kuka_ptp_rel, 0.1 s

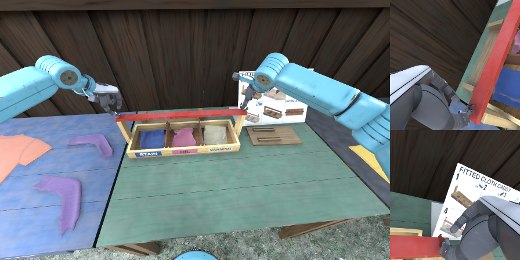R joints 85 42 -73 88 47 -81 79, 636 -271 1024, 10 14 -99, 85 -53 1, 15, tips 15 26 124, 15 67 126, 6 44 74. L joints 91 46 -80 79 72 -60 8, 640 281 1025, 6 13 -99, -91 42 0, 12, tips 15 -27 124, 15 -67 125, 6 -43 73. Torso joints 317. Base. Head -5 45. Camera 145 -7 1374, 70 -6 -71, -9 -100 0

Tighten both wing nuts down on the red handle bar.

R: PTP_REL {A1 0.56, A2 0.41, A3 -0.09, A4 -1.93, A5 4.68, A6 3.70, A7 -15.36}
R: GRIP(10.9)
R: SET_thumb({thumb_x -0.2, thumb_y -1.5, thumb_z 1.0})
R: SET_index({index_x -0.2, index_y 3.7, index_z 1.0})
R: SET_middle({middle_x -1.0, middle_y 0.0, middle_z 1.0})
L: PTP_REL {A1 -0.59, A2 -0.27, A3 0.56, A4 1.77, A5 -5.05, A6 -3.29, A7 15.41}
L: GRIP(12.1)
